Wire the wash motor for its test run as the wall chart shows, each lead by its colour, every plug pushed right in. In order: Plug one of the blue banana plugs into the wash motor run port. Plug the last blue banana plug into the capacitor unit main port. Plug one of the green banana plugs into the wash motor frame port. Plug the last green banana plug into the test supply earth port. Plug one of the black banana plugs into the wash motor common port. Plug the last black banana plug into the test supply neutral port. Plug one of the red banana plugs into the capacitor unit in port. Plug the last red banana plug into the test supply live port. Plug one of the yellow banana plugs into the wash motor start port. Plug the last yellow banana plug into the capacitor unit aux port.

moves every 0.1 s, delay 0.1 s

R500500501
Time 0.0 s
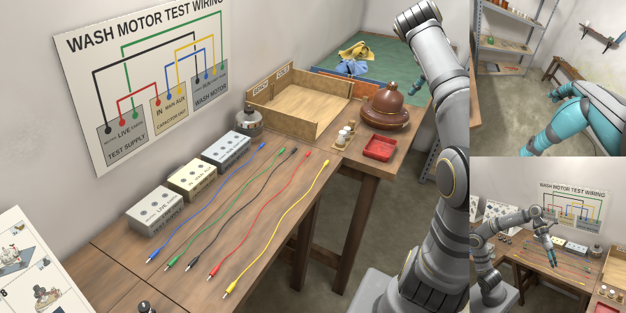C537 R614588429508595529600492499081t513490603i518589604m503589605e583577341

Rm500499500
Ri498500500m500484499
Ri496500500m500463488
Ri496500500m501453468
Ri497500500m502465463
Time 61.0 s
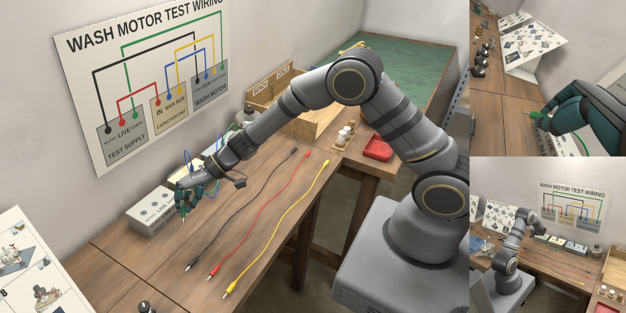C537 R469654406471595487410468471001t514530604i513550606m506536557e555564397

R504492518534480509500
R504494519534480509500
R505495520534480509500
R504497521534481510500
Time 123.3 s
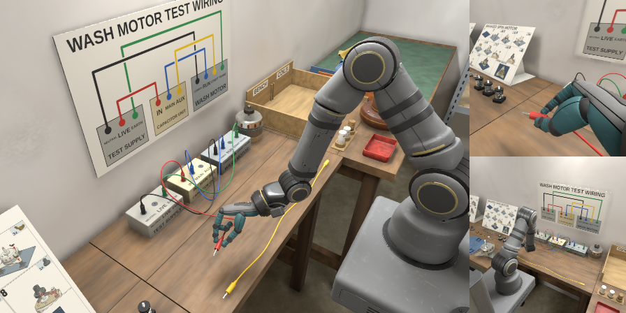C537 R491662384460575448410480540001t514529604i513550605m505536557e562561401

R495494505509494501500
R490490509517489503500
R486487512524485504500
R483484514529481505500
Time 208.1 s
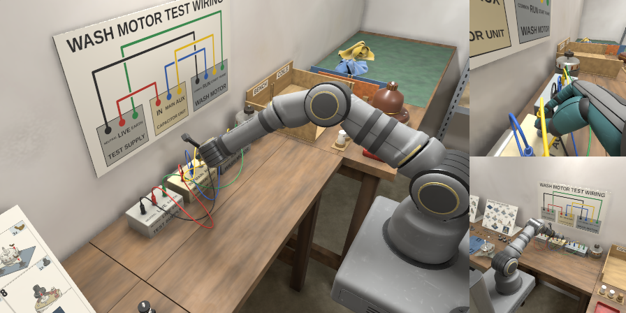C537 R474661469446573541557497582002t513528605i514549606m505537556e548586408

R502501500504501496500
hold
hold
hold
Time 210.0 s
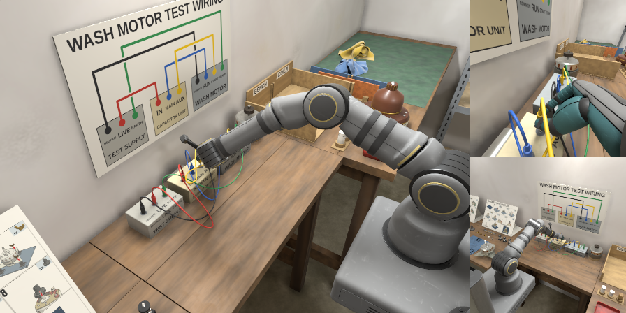C537 R474662468447575539558498582002t513529605i514549606m505537556e548586408

R500505501
hold
hold
R501501500
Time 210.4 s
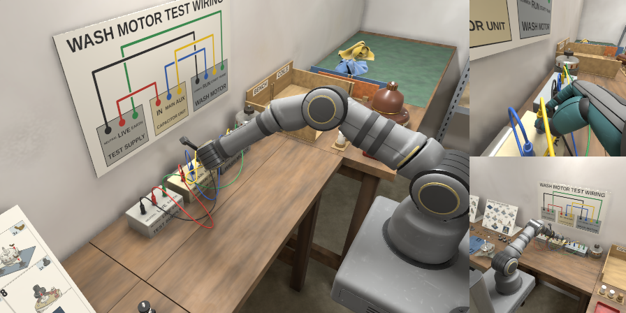C537 R474663468447575539558498582002t513529605i514549606m505537556e548587409

hold
hold
hold
hold
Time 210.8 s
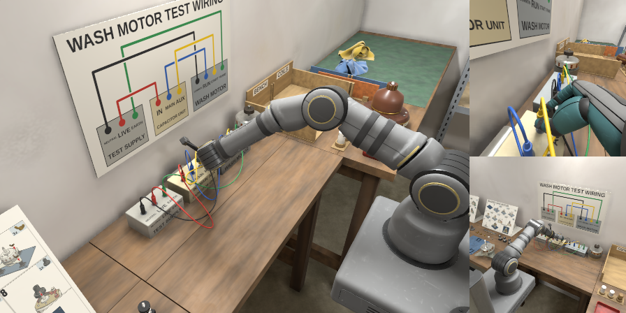C537 R474663468447575539558498582002t513529605i514549606m505537556e548587409

Rt500503499i500497499m500500502
Rt500500499i499501499m500501503
Rt500497500i499504500m500501503
Rm500500502
Rm500500502
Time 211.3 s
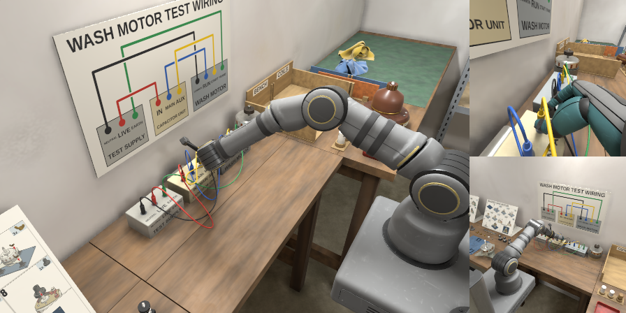C537 R474663468447575539558498582006t512527604i513552606m505538560e548587409

hold
R500499501499500502500
R500498501m500499501
hold
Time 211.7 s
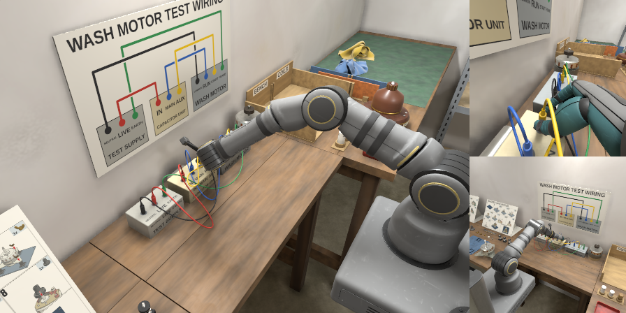C537 R474663468446575539558499582007t512526604i513553606m506537561e548587409

R500498501500499502500
Rm500500501
hold
R500499500500500500500
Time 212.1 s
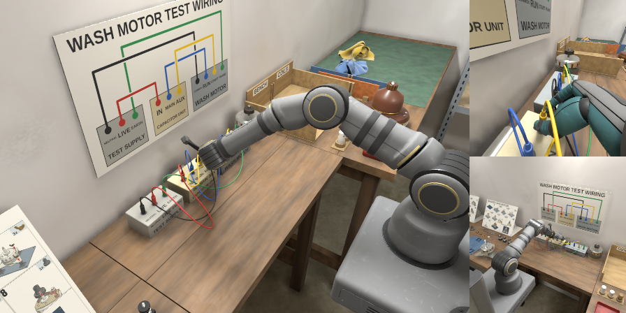C537 R474663468445574539557500582006t512526604i513553606m506537562e548586409

hold
hold
hold
R501500500
R502500499
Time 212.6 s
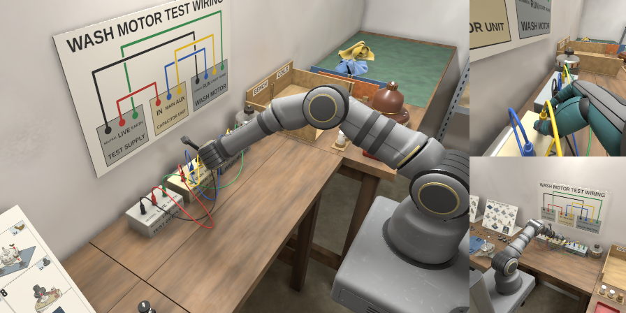C537 R474663468445574539557500582007t512526604i513553606m506537562e548586409

hold
hold
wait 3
Rt500503500i500496500
Rt500505500i501494500
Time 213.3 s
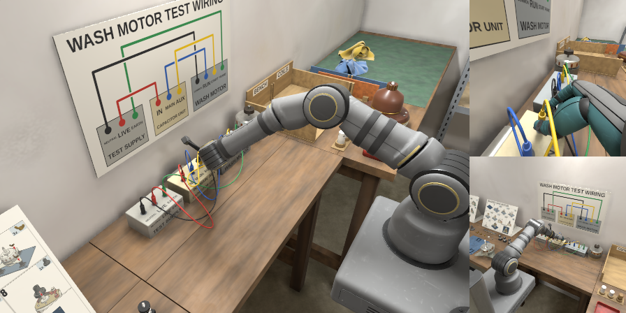C537 R474663468445574539557500582006t512526605i513553606m506537562e549586409

Rt500505500i501493500
Rt500501499i500496499
Rt501513496i502485495m500500499
Rt503524490i505475488m500500497
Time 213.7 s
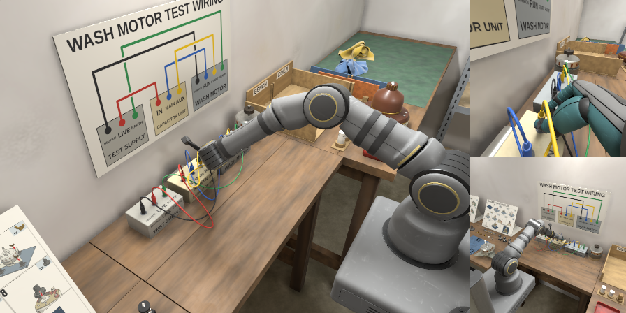C537 R474663468445574539557500582002t512528605i513548606m506537562e549586409

Rt504531485i506470483
Rm500500497
Rm500500497
hold
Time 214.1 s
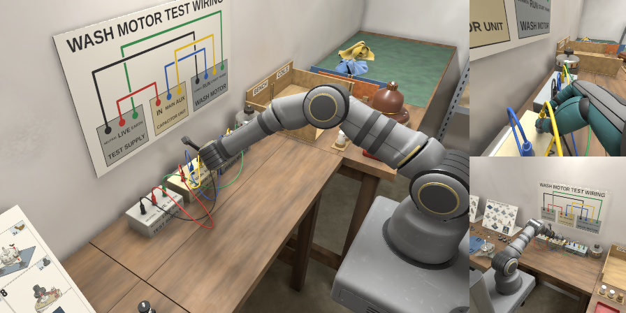C537 R474663468445574539557500582000t512530604i514547606m506537559e549586409

Rt504523491i504477489m500500497
R500502501t503515495i503484493
R500505501i502485494m500500498
R499508502m500500498
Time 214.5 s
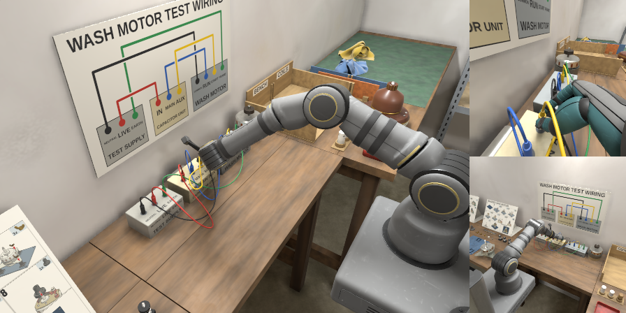C537 R474663468445574539557500582000t513535603i519541604m506537556e548586409

R499511501t501509497m500500498
R499512501m500500498
R499514500t504512496i502488495m500501499
Rt504515494i503486493
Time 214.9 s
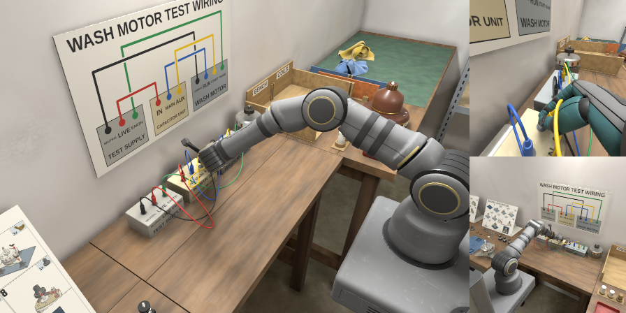C537 R473666468445574539557500582000t511534603i515541604m506537553e547589409

Rt504519492i503483491
Rt504521490i503481489
R502505501t505524488i504479487
Rt505525487i504478486
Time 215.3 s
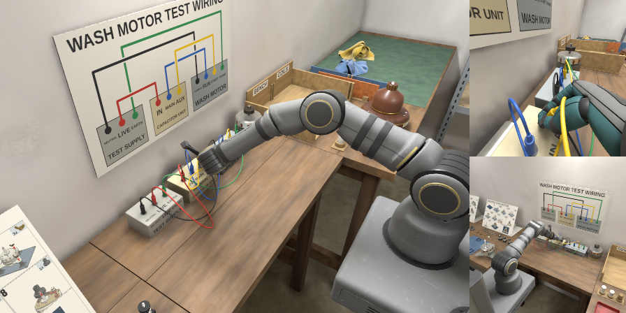C537 R473667468445574539557500582000t510535603i515539604m506538552e547590409

R502505501t506525487
R502504501
R502501501
R501498501
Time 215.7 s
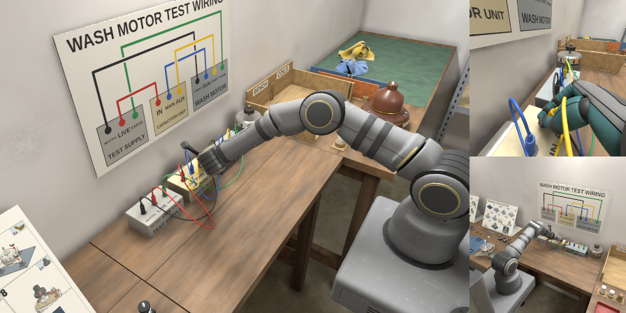C537 R473667468444574539557500582000t510535603i515538603m506538552e547590409

R501495501500500500500
R501494501
R502494500i504481488
hold
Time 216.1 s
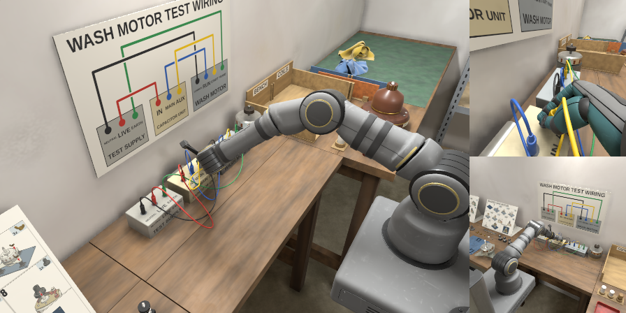C537 R472666468444574538557500582000t508536603i516535602m505539552e547589409

hold
Rt507517492i502489493
Rt507511495i501495497
hold
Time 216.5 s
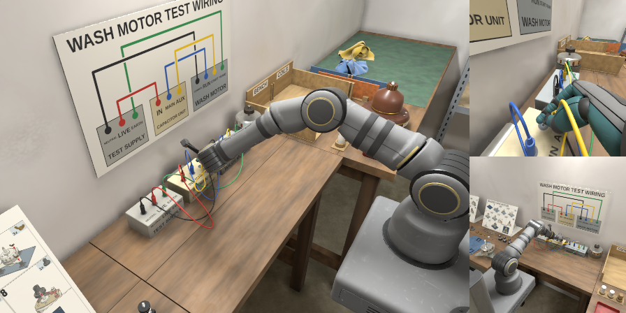C537 R473665468444574539557500582000t508540601i516531600m506539551e548588409

R500498501t507510496i501496498
R502491500t506507497i500498499
R503482499t506506498i500499500
R506471496t506504499i500501500
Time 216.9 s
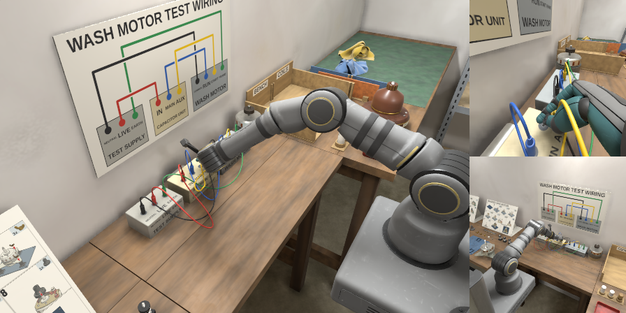C537 R473663468445574539557500582000t508540601i516532601m506539551e548587409

R509465493500499498500i499501500
R517464486502497494500t505503500
R526468480503494488500i500501501
R535475473505491483500i500501501
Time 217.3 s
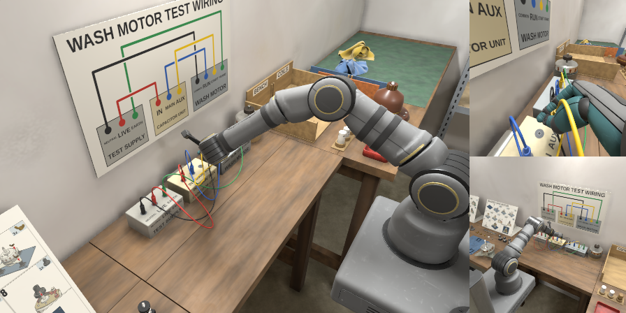C537 R477653465447575538555496584000t507540601i516534601m506539552e552577407

R539482470505489479500t506504499i500499500
R538490470506488477500t506504499i500498499
R534496472506488476500t506506498i500497498
R528502476506487475500
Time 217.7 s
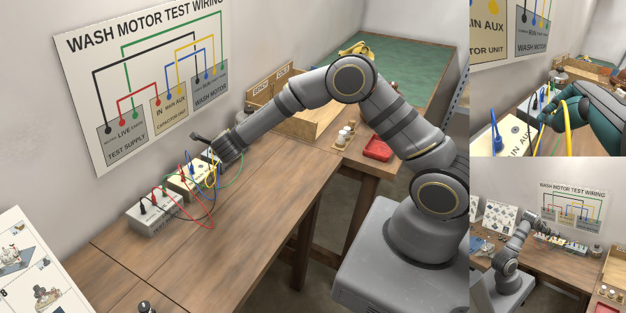C537 R487649456458583537544483588000t507540601i516533601m506538552e557566402

R524505479506487475500
R520508481506487475500
R518511482506487475500e498499496
R515513483506487476500t506506498
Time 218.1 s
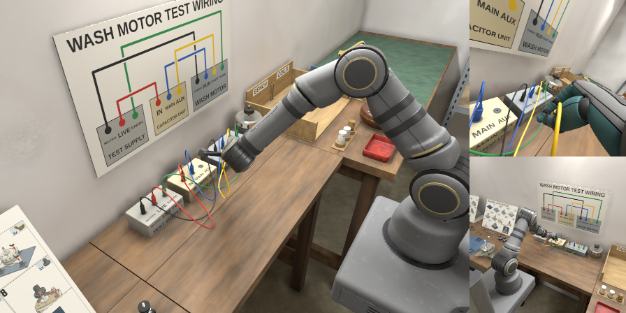C537 R495651450475589538525468591000t507540601i516533601m506539552e558563399

R514514485507487476500t506502500i499502501
R513514485507487476500
R513515485507488476500
R513515485506488476500i500501501
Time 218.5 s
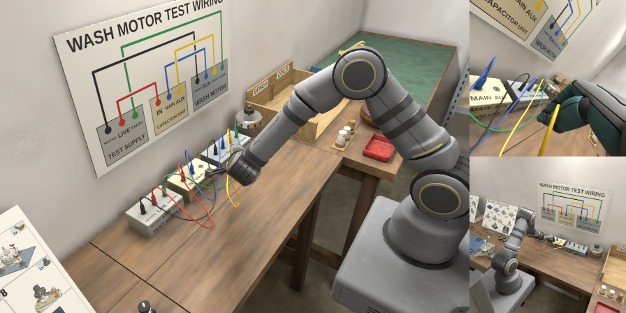C537 R500655445492590542503458591000t507539602i516534601m506539552e556565398

R513515485506488476500
R514515485506487476500
R514515485506487476500
R513515486506488477500
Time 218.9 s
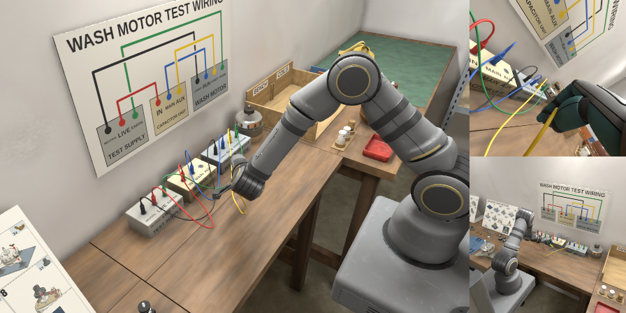C537 R504660440509588547481455587000t507540601i516534602m506538552e553566397

R512513487506489478500
R510511489505491482500
R508509492503493486500
R505505495502495492500
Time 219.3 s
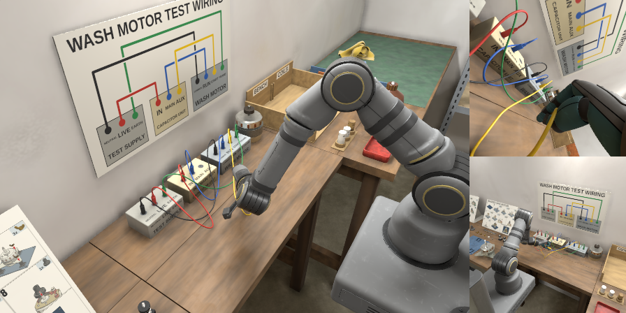C537 R508664436523581554460457581000t507540601i516534602m506538552e550568395

hold
hold
hold
hold
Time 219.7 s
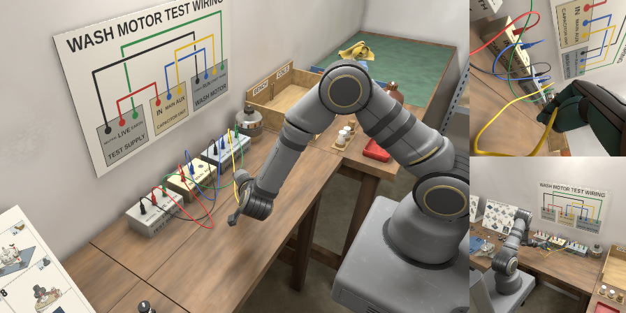C537 R509664435524579556456458579000t507540602i516534602m506538552e550569395

R503502502499499497500
R507504504499498494500
R514508507498496489500
R519511509497494484500
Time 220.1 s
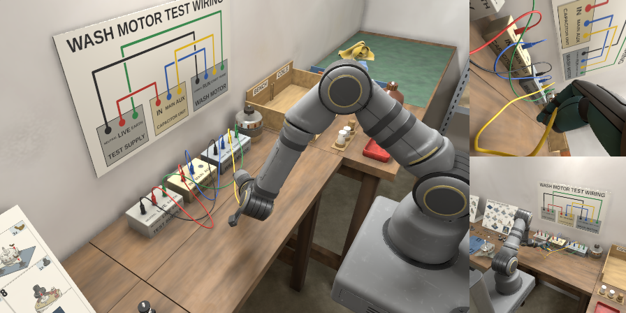C537 R510665436527579555453461579000t507540602i516534602m506538553e550569395

R524514511496492480500
R526516512495491478500
R528518513495490477500
R527521513495490477500
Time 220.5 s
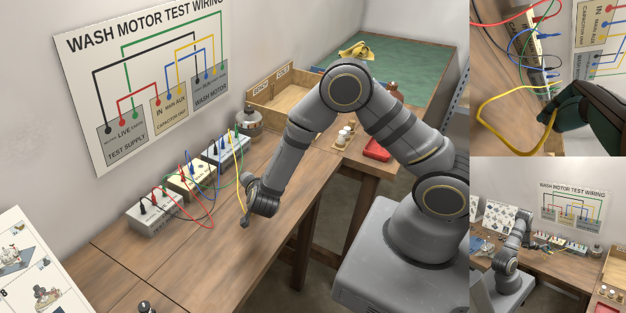C537 R517669439537575555441473576000t507540602i516534602m506538553e551569397

R526524513496491478500
R523525512496492480500
R520525511497494483500
R516524509497495487500
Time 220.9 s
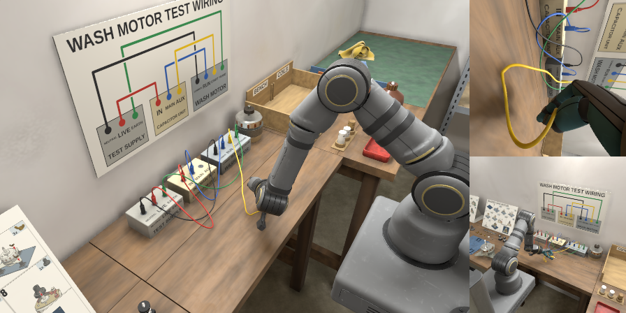C537 R526677443549567555430493571000t507540602i516534602m506538553e551572400

R511521507498496491500
R506517504
R503511502
hold
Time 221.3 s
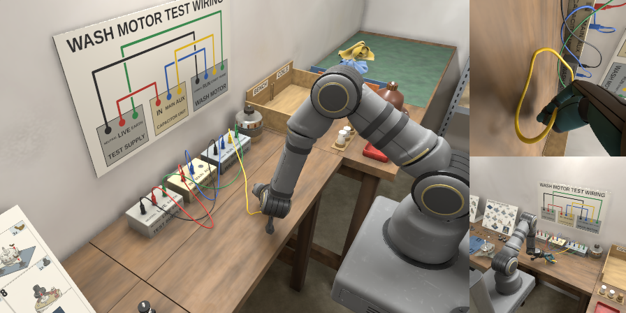C537 R529683444553564556427500568000t507540602i516534602m506538553e549576401

hold
hold
hold
Rt506501500i499502501m500499501
Rt506493502i499511503m500500503
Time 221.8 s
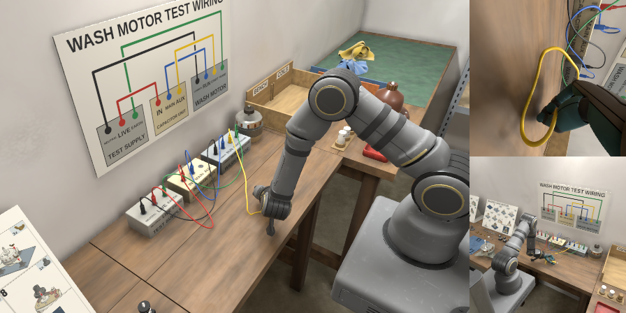C537 R529683444552564556427500568000t507540602i516534602m506538553e549576401

Rt505485503i497520504m500497506
Rt505482503i497523504m500499508
Rt506483503i497520503m500499507
Rt502492500
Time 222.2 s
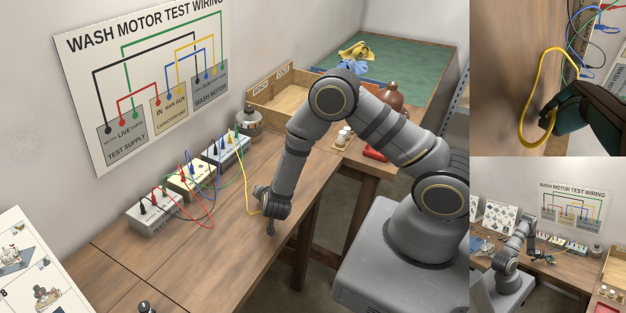C537 R529683444552564556427500568006t511526604i513553605m506536560e549576401

Rt501497500i500503500
hold
hold
hold
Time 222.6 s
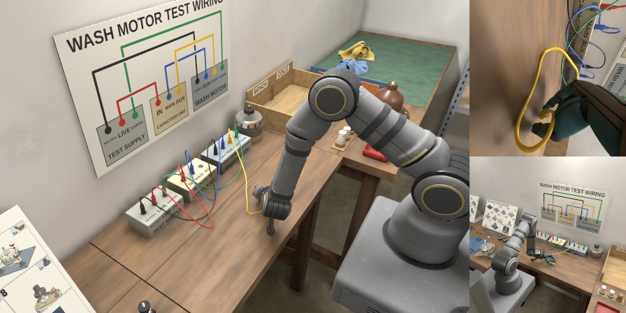C537 R529683444552564556427500568014t513521605i513558605m506536562e549576401

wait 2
R500496500e503498503
R499490499
R497482497
R494477493
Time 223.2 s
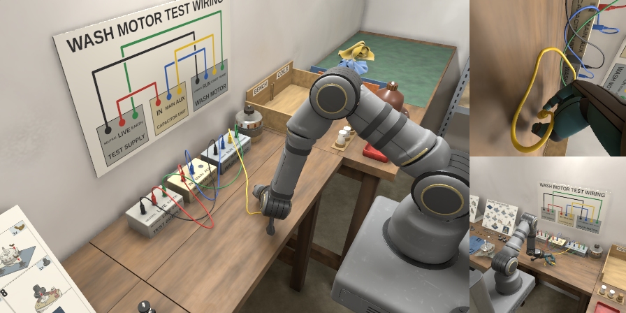C537 R528681444552564556427500568014t513521605i513558605m506536562e550574402

R489474488
R484474483
R482477481
R483482481
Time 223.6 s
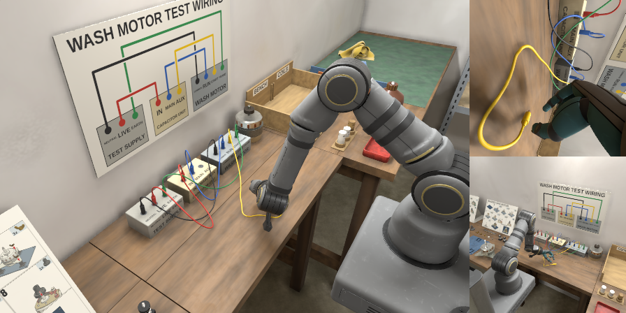C537 R524673439552564556427500568014t513521605i513558605m506536562e552569398

R488487486
R493492492
hold
hold
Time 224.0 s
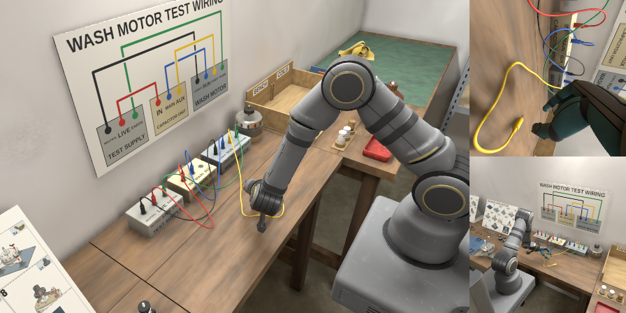C537 R521670436552564556427500568014t513521605i513558605m506536562e552567396

hold
R500500500
hold
R501500501500498501500
R502499501499495501500
R505498501497489501500
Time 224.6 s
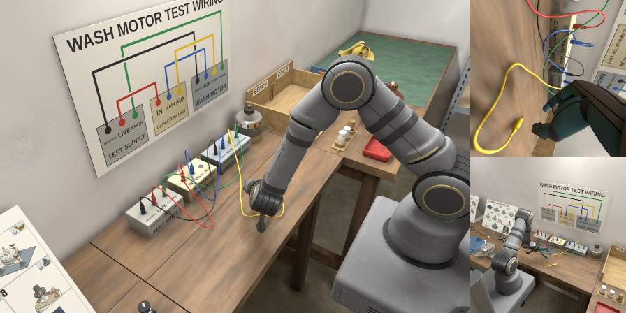C537 R521670436550565557425500566014t513521605i513558605m506536562e552567396

R508496501495482501500
R512495501494475502500
R514495501492470502500
R516495500491467502500
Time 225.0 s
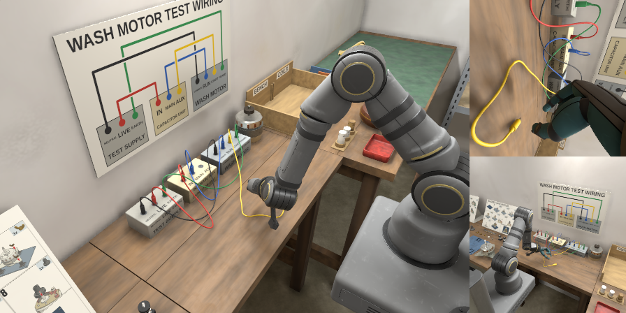C537 R524669437534569564411502546014t513521605i513558605m506536562e558561396

R517495501491466502500
R518496501491465502500
R518498501491465502500
R519500501491465502500
